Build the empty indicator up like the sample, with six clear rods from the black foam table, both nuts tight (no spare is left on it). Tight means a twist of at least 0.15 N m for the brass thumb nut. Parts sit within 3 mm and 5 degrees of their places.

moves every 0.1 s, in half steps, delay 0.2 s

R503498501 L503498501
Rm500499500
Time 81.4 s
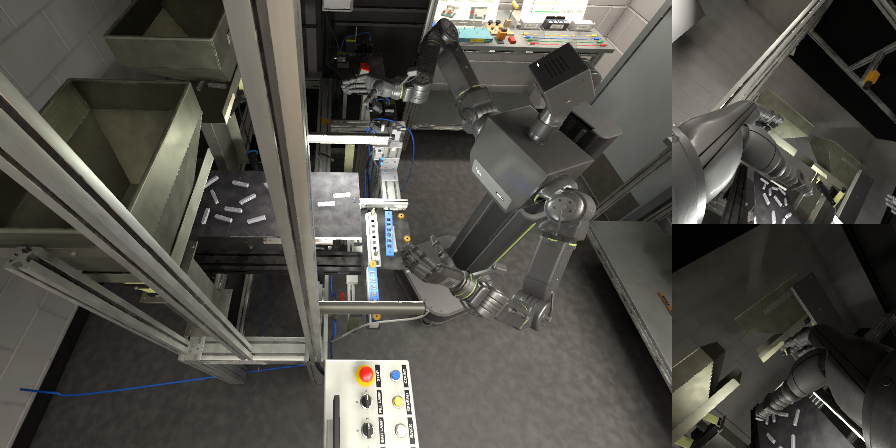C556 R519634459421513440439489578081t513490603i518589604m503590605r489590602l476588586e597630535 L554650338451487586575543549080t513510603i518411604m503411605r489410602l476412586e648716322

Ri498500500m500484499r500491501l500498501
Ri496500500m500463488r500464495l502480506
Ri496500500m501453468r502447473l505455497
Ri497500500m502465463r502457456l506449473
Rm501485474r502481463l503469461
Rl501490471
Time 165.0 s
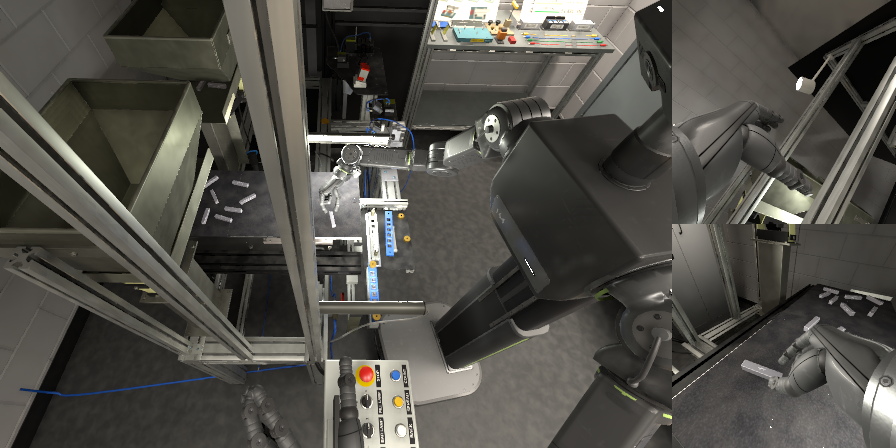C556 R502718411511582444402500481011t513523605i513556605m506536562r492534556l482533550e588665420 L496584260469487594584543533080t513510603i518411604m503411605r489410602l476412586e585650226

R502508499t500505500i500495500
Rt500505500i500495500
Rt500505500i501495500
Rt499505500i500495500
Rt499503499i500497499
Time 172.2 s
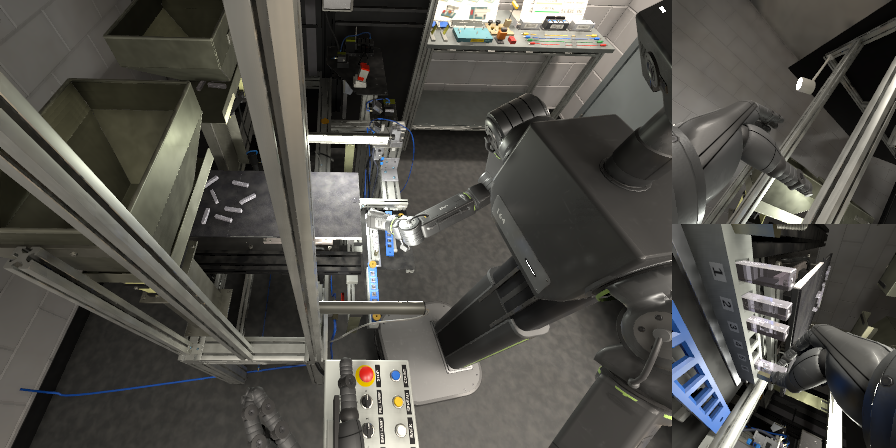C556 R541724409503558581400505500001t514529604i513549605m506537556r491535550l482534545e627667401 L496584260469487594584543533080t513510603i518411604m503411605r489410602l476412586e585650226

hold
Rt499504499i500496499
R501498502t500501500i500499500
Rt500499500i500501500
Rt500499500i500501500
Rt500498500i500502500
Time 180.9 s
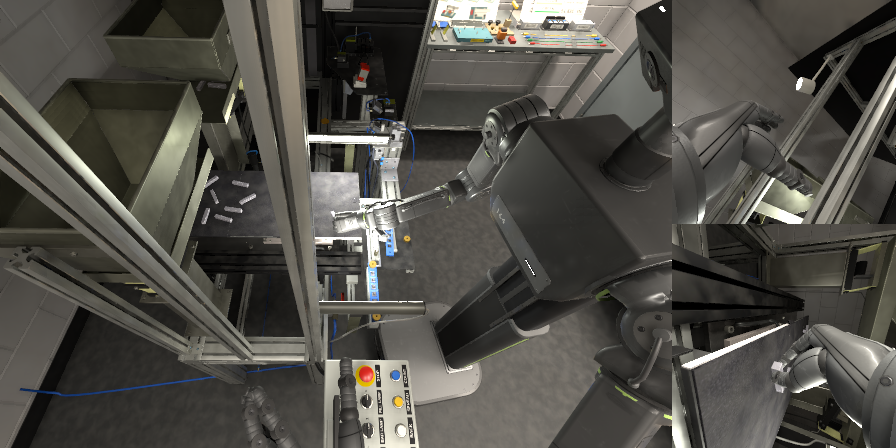C556 R511715395475571566407500464001t513530604i513549605m506538552r492535547l482535543e614672399 L496584260469487594584543533080t513510603i518411604m503411605r489410602l476412586e585650226

R523526488500518500500e490502502
R515530494500510500500e486500513
R506526498
R503516501
hold
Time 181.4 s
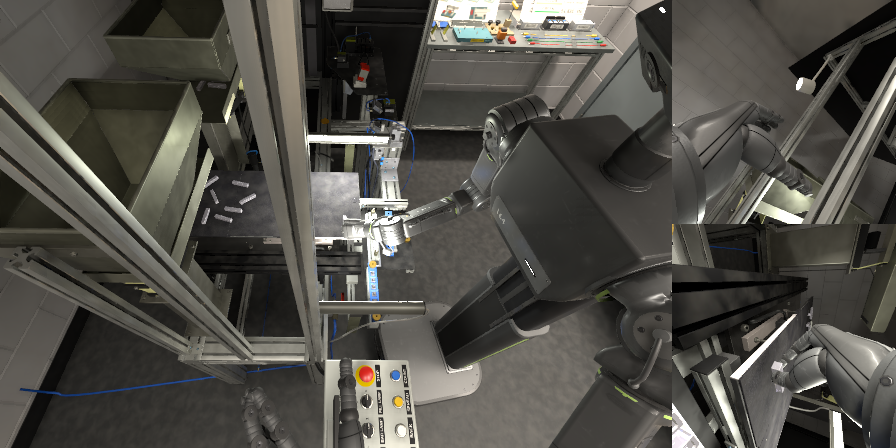C556 R517720392485570569402500479001t513530604i513549605m506538552r492535547l482535543e613672398 L496584260469487594584543533080t513510603i518411604m503411605r489410602l476412586e585650226

hold
R502500499
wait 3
R503498501t501509497i501492497r500501500
Rt500503499i500497499
Rt500499500i500501500r500499500
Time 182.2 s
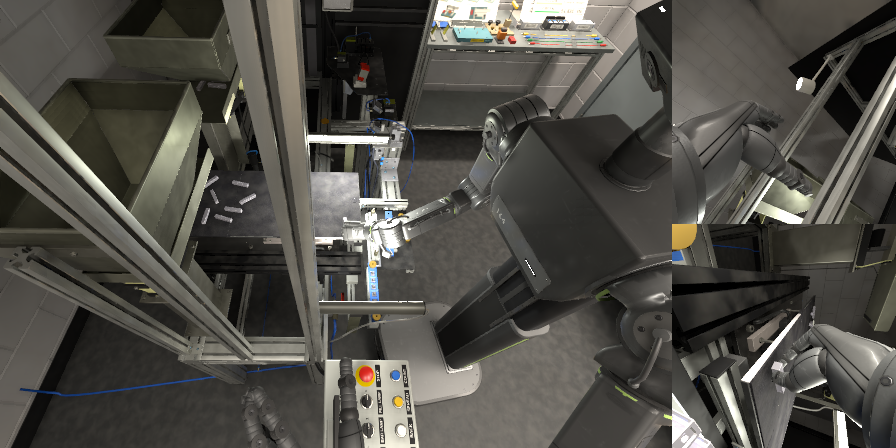C556 R517721392485571569402500479002t513530604i513550605m506538552r492536547l482535543e613672398 L496584260469487594584543533080t513510603i518411604m503411605r489410602l476412586e585650226

R501498502t500499500i500501500r500499500
Rt500498500i500502500
Rt500498500i500502500
Rt500495500i499505500m500500501r500500501l500500501
Rm500500502r500500503
Rm500499506r500499503l500498504
Ri500501500m500499504r500499505l501497504
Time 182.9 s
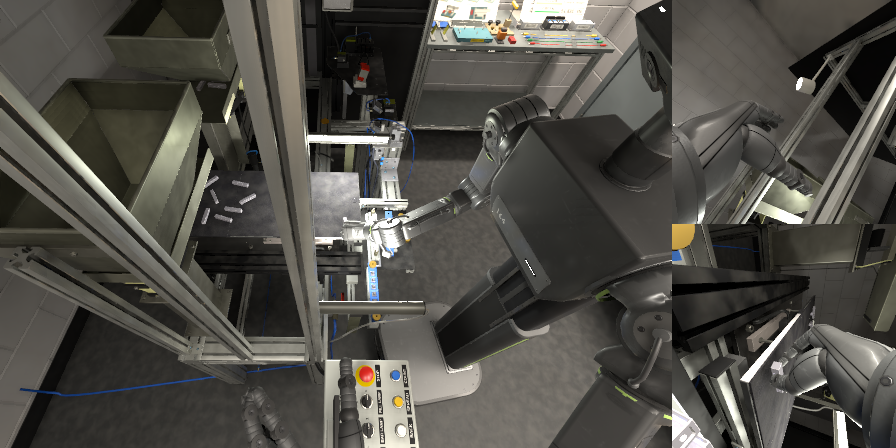C556 R517721392485571569402500479010t512524605i512556605m506538554r492535549l481535544e613672398 L496584260469487594584543533080t513510603i518411604m503411605r489410602l476412586e585650226

Rm500499506l501499504
Rr500500503l501500503
Rm500500504r500500503l500500502
hold
Rl500500501
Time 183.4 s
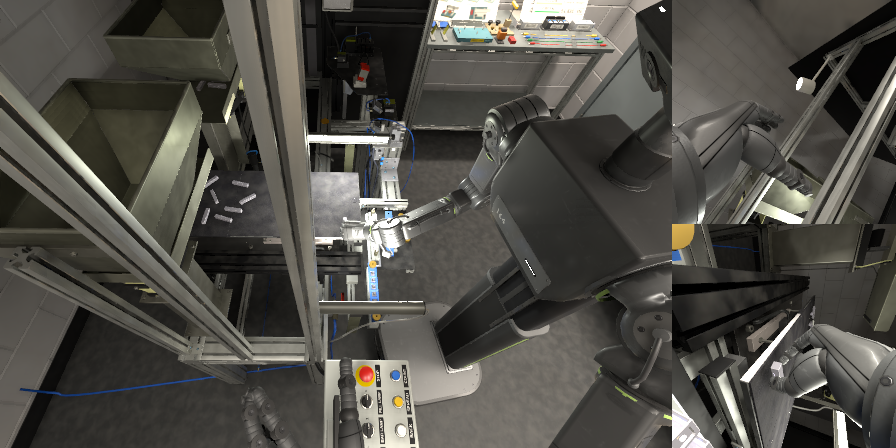C556 R517721392485571569402500479011t512523604i513556605m506536562r492534555l482533550e613672398 L496584260469487594584543533080t513510603i518411604m503411605r489410602l476412586e585650226

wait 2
R501486502
R502474504
R501466506491500499500
R500464511481500497500
R498466516469500494500
R498468520461500491500
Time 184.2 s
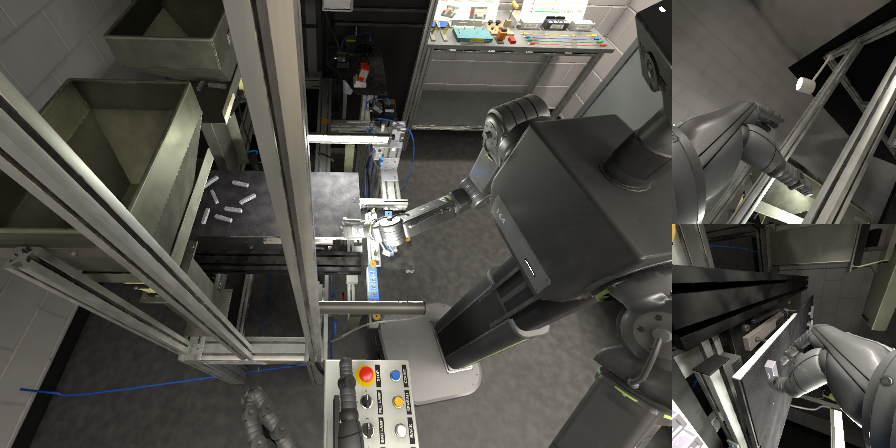C556 R517716393486573567402500479011t512523604i513556605m506536562r492534555l482533550e614672400 L496584260469487594584543533080t513510603i518411604m503411605r489410602l476412586e585650226

R497472523457500490500
R497474523454500489500
R497476523452500490500
R497476523452500490500
R498480525452500490500
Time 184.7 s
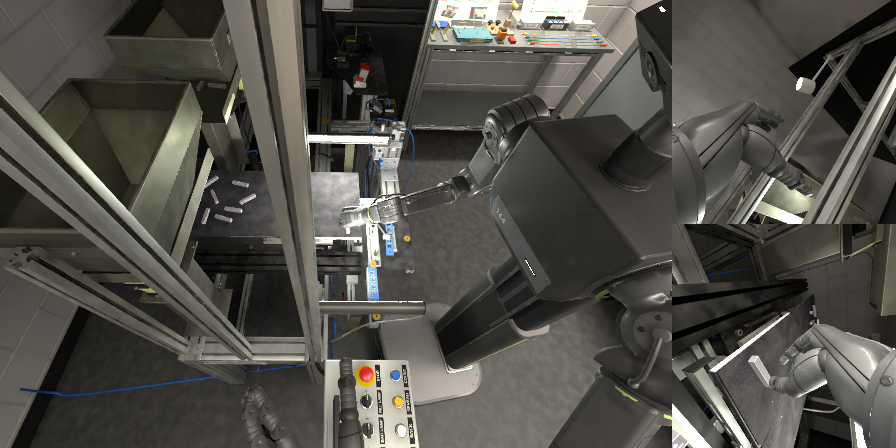C556 R517712396491590543402500479011t512523604i513556605m506536562r492534555l482533550e613669409 L496584260469487594584543533080t513510603i518411604m503411605r489410602l476412586e585650226

R498482525452500490500
R498488525450500491500
R497490523450500491500
R497494523450500491500
R497496523452500490500
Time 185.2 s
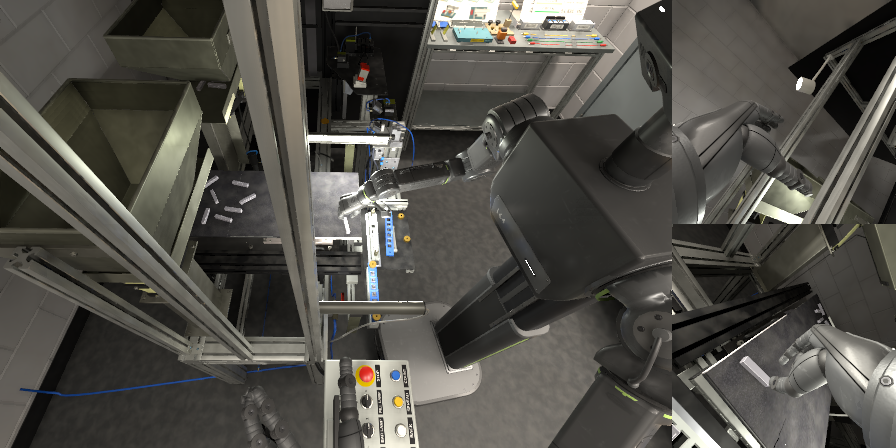C556 R516709399497599515402501479011t512523604i513556605m506536562r492534555l482533550e611663421 L496584260469487594584543533080t513510603i518411604m503411605r489410602l476412586e585650226

R497500523452500490500
R497502523452502490500
R498506525452502490500
R497508523453502492500
R497510523453500492500
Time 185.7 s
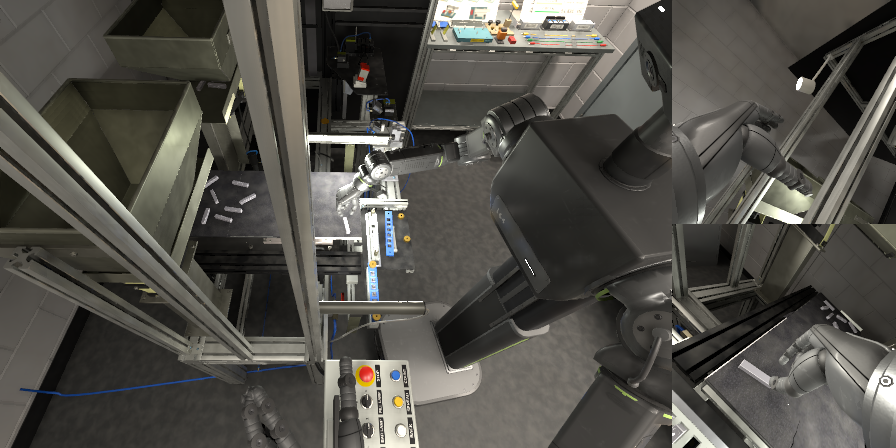C556 R515709403505598479402501479011t512523604i513556605m506536562r492534555l482533550e608657429 L496584260469487594584543533080t513510603i518411604m503411605r489410602l476412586e585650226

R496510521456500493500
R497510519460500493500
R498510516467500495500
R499512513474500496500
R499514509479502496500
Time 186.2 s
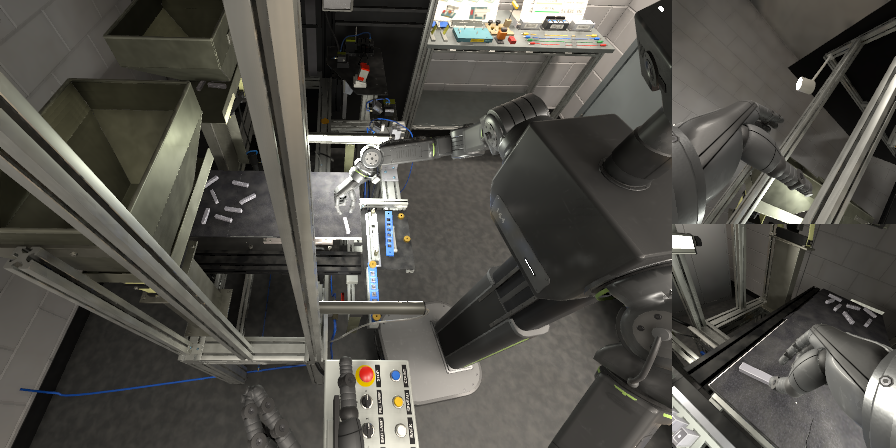C556 R514711406510587452402500479011t512523604i513556605m506536562r492534555l482533550e604657431 L496584260469487594584543533080t513510603i518411604m503411605r489410602l476412586e585650226

R501514506
R503514501
R502510499
hold
hold
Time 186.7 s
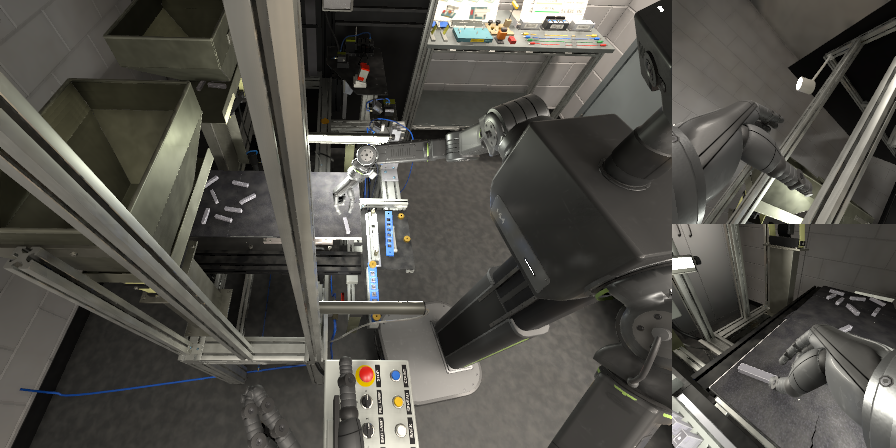C556 R514714407512582444402500480011t512523604i513556605m506536562r492534555l482533550e602658429 L496584260469487594584543533080t513510603i518411604m503411605r489410602l476412586e585650226

hold
hold
R504506494
R504514489
R506524484
R505528482
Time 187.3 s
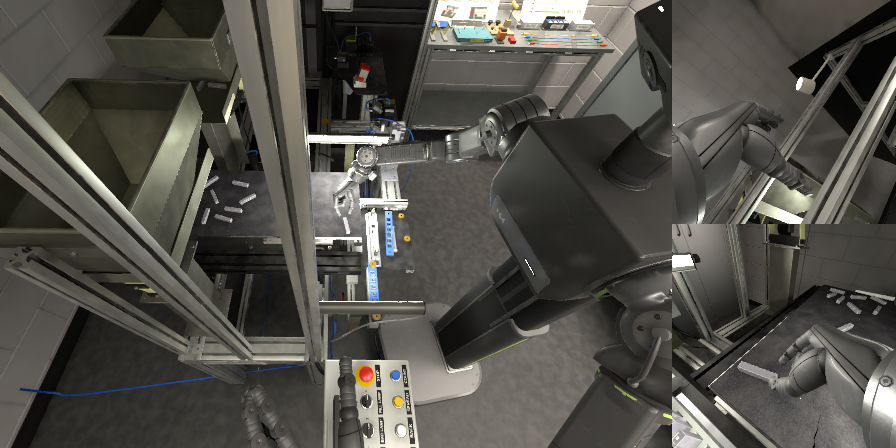C556 R514716406512582444402500480011t512523604i513556605m506536562r492534555l482533550e602659428 L496584260469487594584543533080t513510603i518411604m503411605r489410602l476412586e585650226

R505526487
R503520492t500503500i500497500
R503514497500500500500t500505500i500495500
Rt500505500i500495500
Rt500505500i501494500
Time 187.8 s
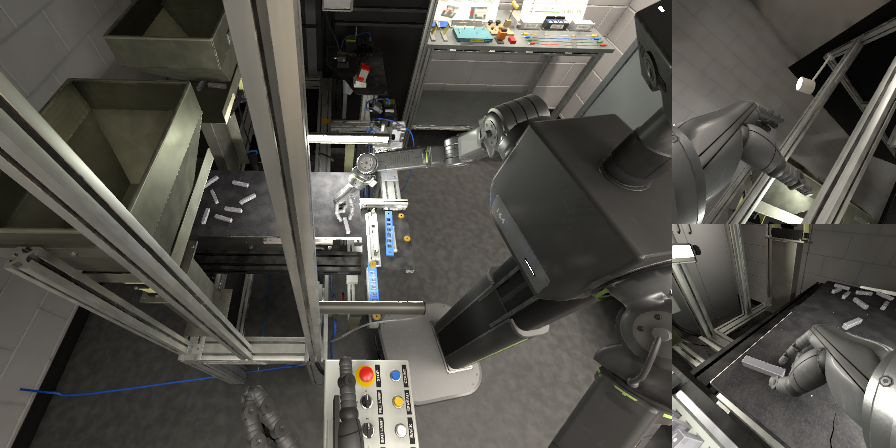C556 R515720404512582444402500480007t512525605i513554605m506536562r492534555l482533550e601661426 L496584260469487594584543533080t513510603i518411604m503411605r489410602l476412586e585650226

Rt500505500i501494500
Rt500505500i501494500
Rt500503499i500496499
Rt500508497i501492497m500500499r500500499l500500499
R502502499t501512495i502488495m500500497r500500497l500500498
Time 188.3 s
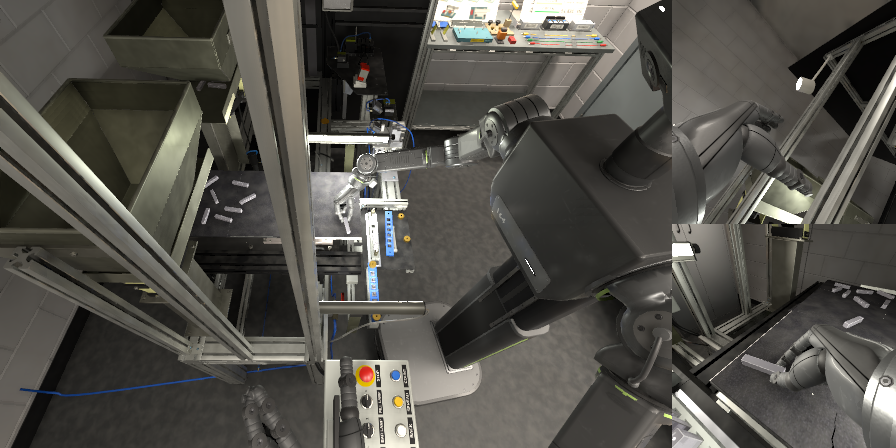C556 R515720404512582444402500480002t513528605i513549606m506536562r492534555l482533550e601661426 L496584260469487594584543533080t513510603i518411604m503411605r489410602l476412586e585650226

R502494499t501513495
R502482499t500514496i502488496m500500497l501500498
R504464500504500500500t500512496i502489496m500500497r500500498l501501498
R508448499509502501500t500507498i501493498r500500498
R514444498520502502500m500500497r500500498l500500498
